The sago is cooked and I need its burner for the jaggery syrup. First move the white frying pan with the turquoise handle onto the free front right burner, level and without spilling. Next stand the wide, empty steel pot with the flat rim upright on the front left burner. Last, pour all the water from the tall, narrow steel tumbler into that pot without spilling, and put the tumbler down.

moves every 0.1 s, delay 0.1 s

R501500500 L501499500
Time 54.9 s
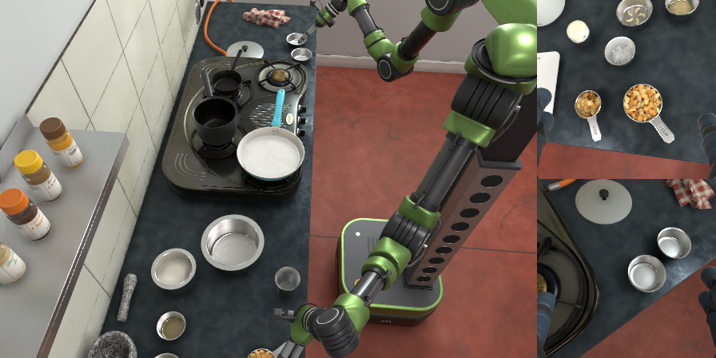C553 R543765650458579545556484581126t500425646i512574647m488574647e616748568 L505766326446583484509524597126t500575645i512426647m488426647e586734384

R499499495501499501500
R495499486503498502500
R489499473505495503500
R484498459508493505500
R480497449509490506500
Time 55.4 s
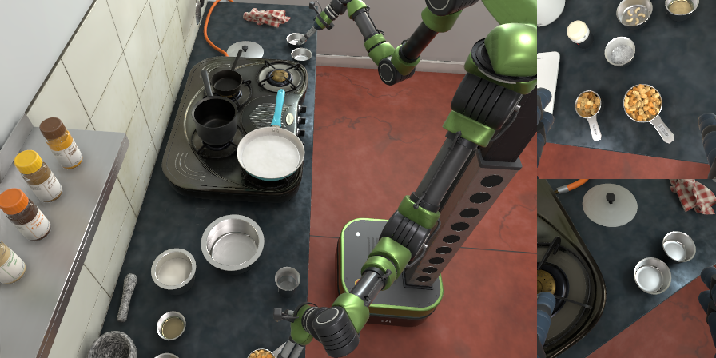C553 R540765643454576547553481583126t500425646i512574647m488574647e617750563 L505766326446583484509524597126t500575645i512426647m488426647e586734384

R478496442511488508500
R477495439511486509500
R477496438511485509500
R477496439511485509500
R477496439511485509500
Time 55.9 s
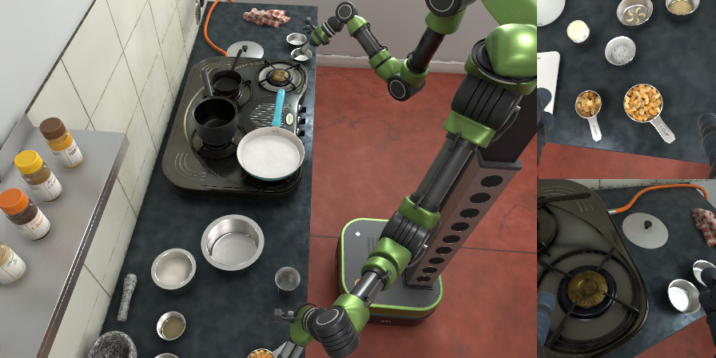C553 R529763618438562548540473588126t500425646i512574647m488574647e625754547 L505766326446583484509524597126t500575645i512426647m488426647e586734384

R476497439511486509500
R477497439511486508500
R478496439512487508500
R479495438512488508500
R482495438512488508500
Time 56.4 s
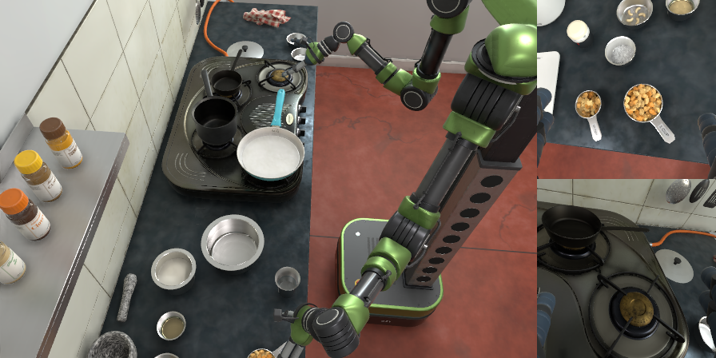C553 R517761589422545543526460588126t500425646i512574647m488574647e635754537 L505766326446583484509524597126t500575645i512426647m488426647e586734384

R485495437511488509500
R490496437511488510500
R494498436512487512500
R501502439512486513500
R508507443512485514500
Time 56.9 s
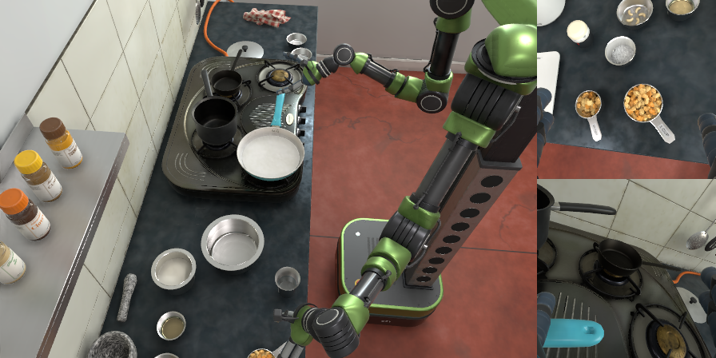C553 R513759565411527536518449584126t500425646i512574647m488574647e647753534 L505766326446583484509524597126t500575645i512426647m488426647e586734384

R517513451512485514500
R524519458513486514500
R532525467514487513500
R537529474515489512500
R537528482514492510500
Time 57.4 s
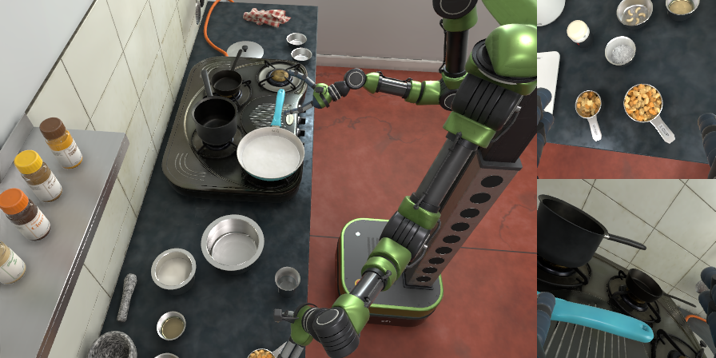C553 R522767547402504521513436576126t500425646i512574647m488574647e664748533 L505766326446583484509524597126t500575645i512426647m488426647e586734384

R532524488511495508500
R522516494507497505500
R512508498504498503500
R505503500
hold
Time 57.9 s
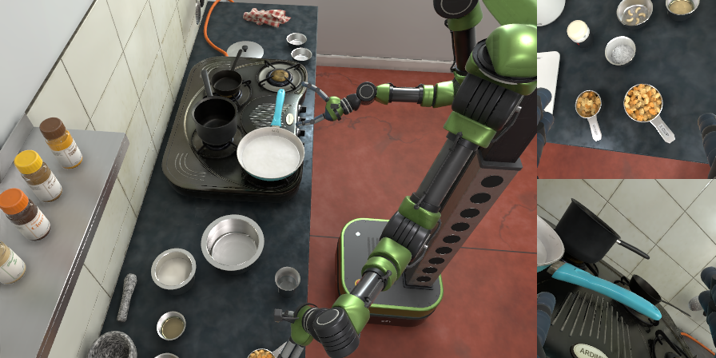C553 R531773543401495516515429569126t500425646i512574647m488574647e671745532 L505766326446583484509524597126t500575645i512426647m488426647e586734384

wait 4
R502499501
hold
hold
hold
R496504502t500505500i500495500m500495500
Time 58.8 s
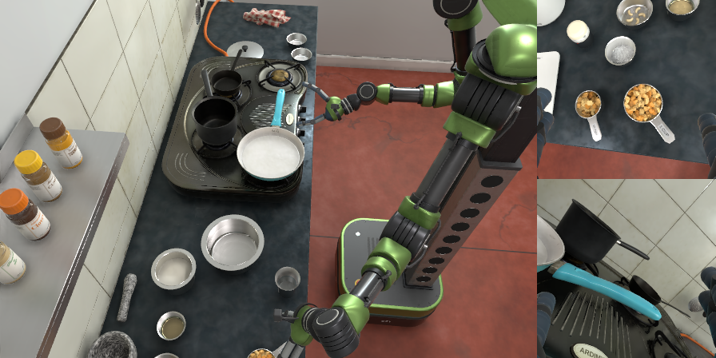C553 R531773543401495516515429569126t500425646i512574647m488574647e672745532 L505766326446583484509524597126t500575645i512426647m488426647e586734384

R490509503t500512500i500488500m500488500
R480516504
R473521504t500504501i500498501m500498501
R469522504t500516502i500489502m500489502
R468519505500499500500t500503500i500498500m500498500
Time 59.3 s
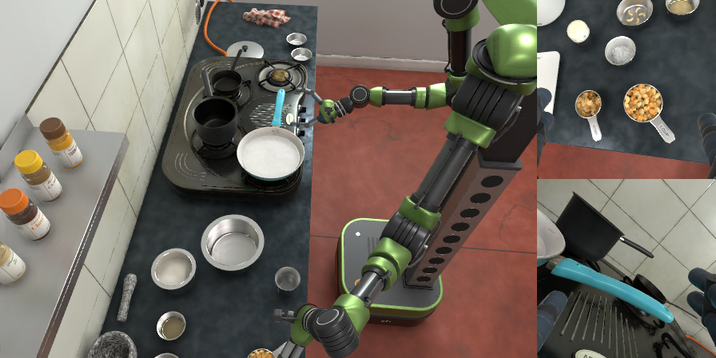C553 R523779544401495516515429569109t500437647i512564648m488564648e663749534 L505766326446583484509524597126t500575645i512426647m488426647e586734384

R468512505t500517501i500486501m500486501
R469505506t500526499i500479500m500479500
R471500505t500494498i500504498m500504498
R476499505498500500500t500493498i500505498m500505498
R484498504493500501500t500491498i500505498m500505498
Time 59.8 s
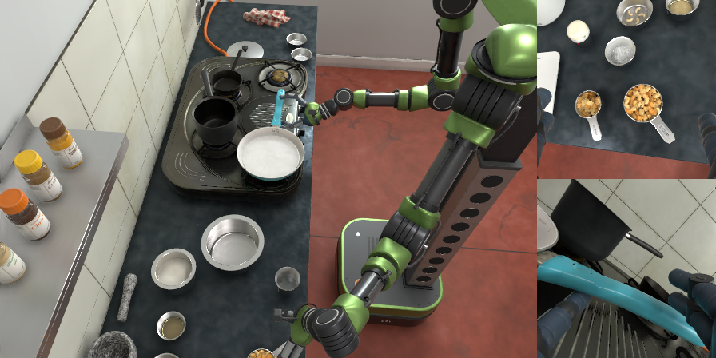C553 R509782546401494515514430570092t500446646i512555647m488555647e650752536 L505766326446583484509524597126t500575645i512426647m488426647e586734384

R493499502487500501500t500501499i500497499m500497499
R498499501483499502500
R501499501482499502500
R501499501487499502500
hold
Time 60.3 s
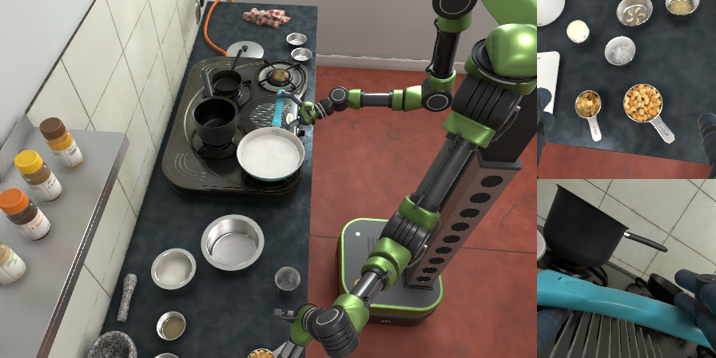C553 R508783547401495515515444582087t500447646i512551647m488551647e647753536 L505766326446583484509524597126t500575645i512426647m488426647e586734384

hold
R501497501497500501500t500508500i500495500m500495500
Rt500514500i500491500m500491500
Rt500517500i500488500m500488500
Rt500515500i500493500m500490500
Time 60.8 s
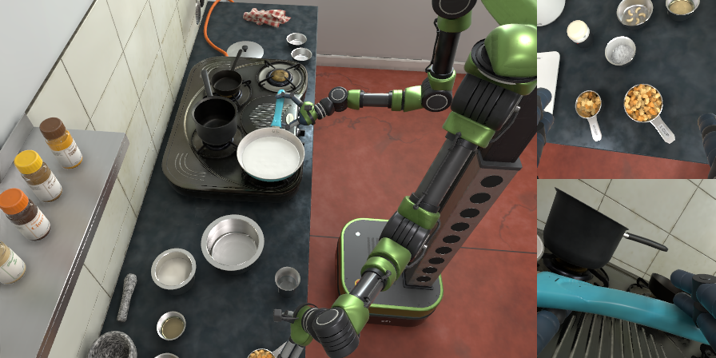C553 R507783547401495515515444582081t500448645i512542647m488550647e647753536 L505766326446583484509524597126t500575645i512426647m488426647e586734384

Rt500511500i500499500m500492500
Rt500508500i500504500m500494500
Rt500506500i500506500m500496500
Rt500505500i500505500
Rt500505500i500504500m500497500
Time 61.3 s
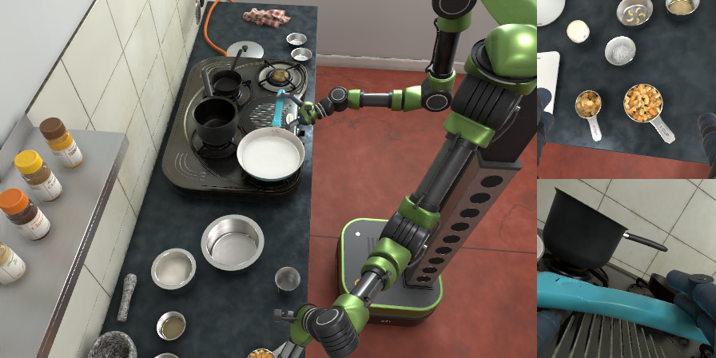C553 R507783547401495515515444582084t500447645i512546647m488551646e647753536 L505766326446583484509524597126t500575645i512426647m488426647e586734384

R501496500t500504501i500503500m500498500
R501494500t500504501i500503500
R501491500t500503501
R501488500m500499500
R501486501t500505500m500499500
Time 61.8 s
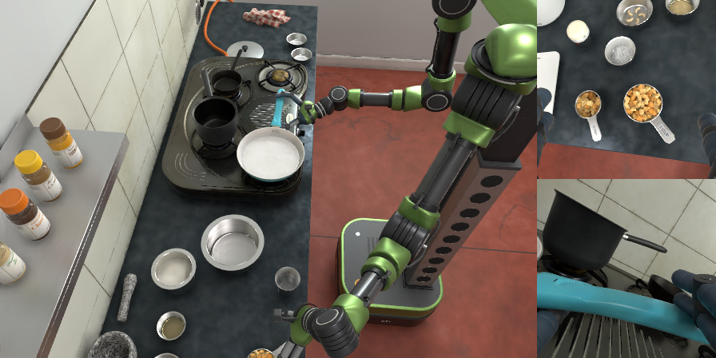C553 R507781547401495515515443581087t500445645i512549647m488550647e648753536 L504766326446583484509524597126t500575645i512426647m488426647e586734384

R502486501t500509500i500498500m500497500
R502489501t500513500i500495500m500494500
R502491501492500501500
Rt500510501i500498500m500496500
R501495501491500501500t500508501i500501500m500497500
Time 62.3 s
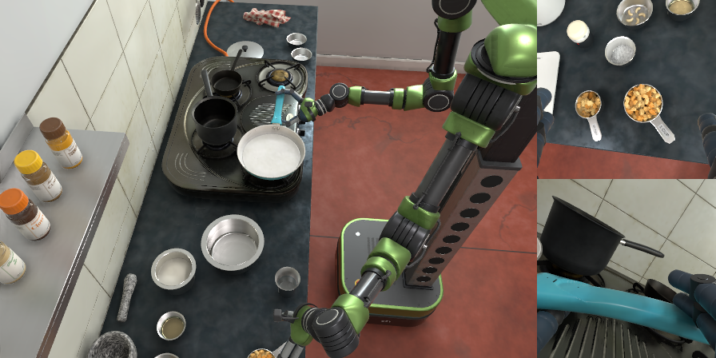C553 R508778547401495515515444581084t500446645i512545647m488550646e648753536 L505766326446583484509524597126t500575645i512426647m488426647e586734384

R501496500491500501500t500506501i500503500m500498500
R501497500t500506501i500503500
R501497500492500501500t500505501i500503500m500499500
R501498501492500501500
R501497501i500502500
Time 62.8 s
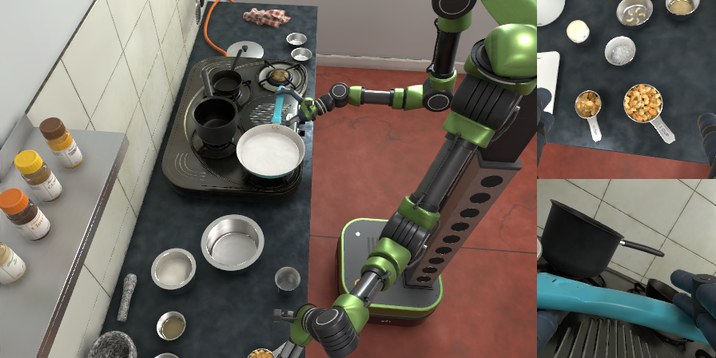C553 R507777546401495515515446583087t500444645i512548647m488549646e648753536 L505766326446583484509524597126t500575645i512426647m488426647e586734384

Rt500507501i500501500
Rt500510501i500498500m500497501
R502496501t500511500i500496500m500496500
R502494502493500501500t500512500m500495500
R503492505i500497500
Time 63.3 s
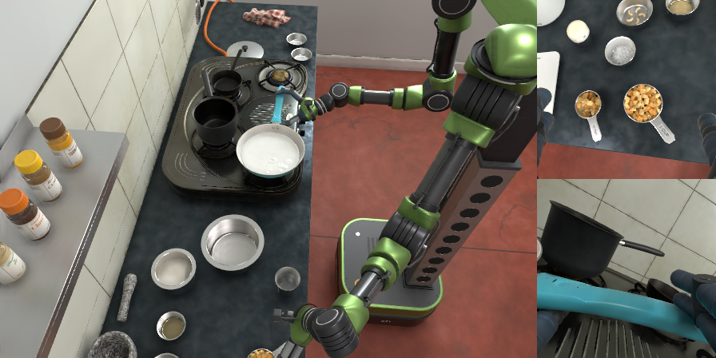C553 R507777547401495515515447583085t500446645i512545647m488550646e648753536 L504766326446583484509524597126t500575645i512426647m488426647e586734384

R505491509t500509501i500499500m500496500
R507491515t500507501i500502500m500497500
R508493521494501501500t500506501
R510495530494502501500t500506501i500503500m500498501
R512496538t500506501i500503500
